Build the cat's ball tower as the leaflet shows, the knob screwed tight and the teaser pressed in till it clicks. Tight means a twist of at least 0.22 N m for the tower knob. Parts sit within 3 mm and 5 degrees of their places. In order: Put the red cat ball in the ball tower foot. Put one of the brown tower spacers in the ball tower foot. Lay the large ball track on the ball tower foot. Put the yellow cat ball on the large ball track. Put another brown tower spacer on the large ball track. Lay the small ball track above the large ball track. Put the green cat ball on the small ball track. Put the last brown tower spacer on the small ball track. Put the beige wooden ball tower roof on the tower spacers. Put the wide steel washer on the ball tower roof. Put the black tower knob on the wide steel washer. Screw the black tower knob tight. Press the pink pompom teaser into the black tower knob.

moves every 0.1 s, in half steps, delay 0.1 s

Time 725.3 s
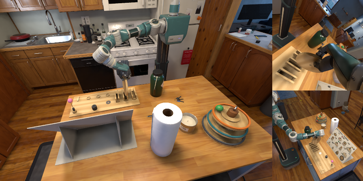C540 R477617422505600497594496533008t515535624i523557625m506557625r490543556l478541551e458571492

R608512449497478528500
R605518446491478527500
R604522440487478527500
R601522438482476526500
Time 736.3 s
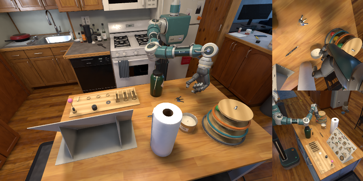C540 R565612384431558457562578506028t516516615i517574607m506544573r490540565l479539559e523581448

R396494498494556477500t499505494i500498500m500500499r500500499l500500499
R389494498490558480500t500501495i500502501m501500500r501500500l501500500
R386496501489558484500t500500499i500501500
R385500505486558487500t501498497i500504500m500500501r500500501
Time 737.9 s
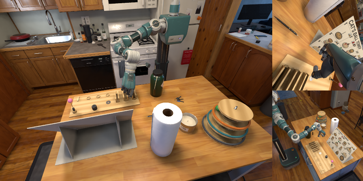C540 R478629402471593521505523403029t516516607i517577607m506544574r490540566l479539559e461585490

R401550534471550485500
R404554535475548484500
R407556539477546484500
R413558539481544485500
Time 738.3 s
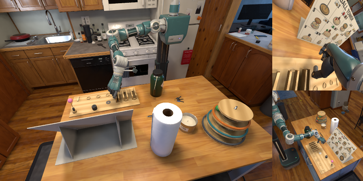C540 R458641408487599510471506404029t516516607i517577607m506544574r490540566l479539559e452572505

R422556539484540486500
R434556533488532487500
R450554529491522490500
R470550519495514495500
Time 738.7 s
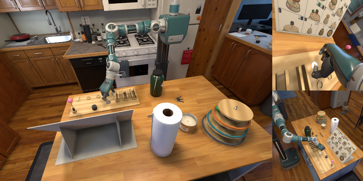C540 R443652415499600501448501414029t516516607i517577607m506544574r490540566l479539559e451563509

R485542513498508499500
R495524505
R501508504
R503498503498500501500
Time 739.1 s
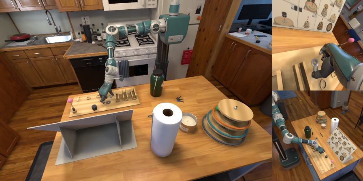C540 R439660416500600500444500417029t516516607i517577607m506544574r490540566l479539559e451567509

hold
hold
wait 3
R505498503
hold
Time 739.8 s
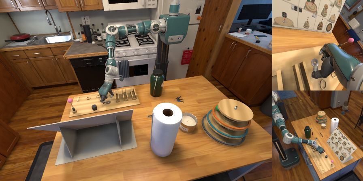C540 R439660417500600499444499417029t516516607i517577607m506544574r490540566l479539559e451566509

hold
hold
R500508506500490500500
R496520509501478502500
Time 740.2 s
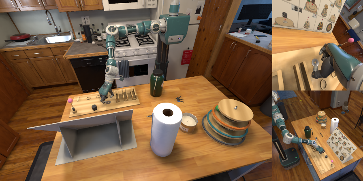C540 R440660417500600499444499417029t516516607i517577607m506544574r490540566l479539559e451567509

R495528512501472502500
R497526511501474502500
R499522511501482502500
R500516508
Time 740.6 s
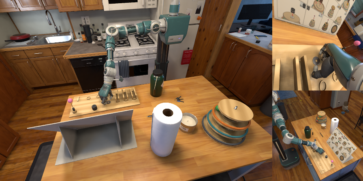C540 R439665418499600500459500409029t516516607i517577607m506544574r490540566l479539559e451568509

R501508504
hold
hold
Rt500502500i500498501
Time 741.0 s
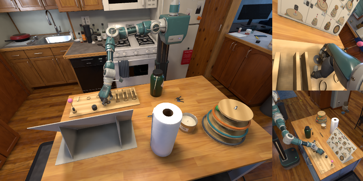C540 R438667418499600500462500407029t516516607i517577607m506544574r490540566l479539559e451569509

Rt500505500i500495501
hold
Rt501505500i501495500
Ri501495500
Ri501495500
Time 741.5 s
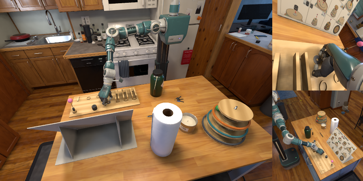C540 R438667418499600500462500407022t516521607i517573608m506544574r490540566l479539559e451569509

Ri500495500
Rt500502500i500495500
Rt500500499i500499500
Rt500503499i501497499m500500498r500500498l500500498
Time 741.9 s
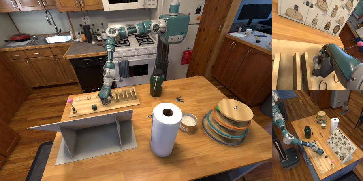C540 R438667418499600500462500407019t517522607i517568608m506544574r490540566l479539559e451569509

Rm500500497r500500497
Rt500505499i500495499m500500497l500500497
Rm500500497r500500497
Rm500500497r500500497l501500498
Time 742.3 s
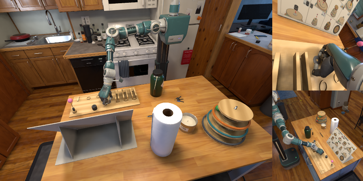C540 R438667418499600500462500407018t517523607i517569608m506544571r490540563l479539557e451569509

Rt500504498i501495498m500500497l501501498
Rm500500497r500500497l500501498
R503496503
R503490503m500500497r500501498l500500498
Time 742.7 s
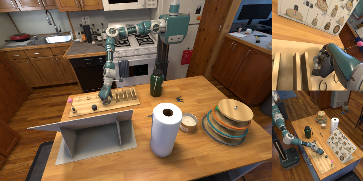C540 R438667418499600500462500407018t517523607i517569608m506544567r490540560l479540554e451569509

R503484503
R503478503
R503472503m500501499r500501499l500501499
R503466503
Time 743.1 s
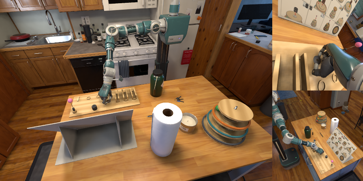C540 R438664418499600500462500407018t517523607i517569608m506544565r490541559l479540553e451567509

R505454505
R507442504500502500500
R512428505500506500500
R518416505500512500500e501448512
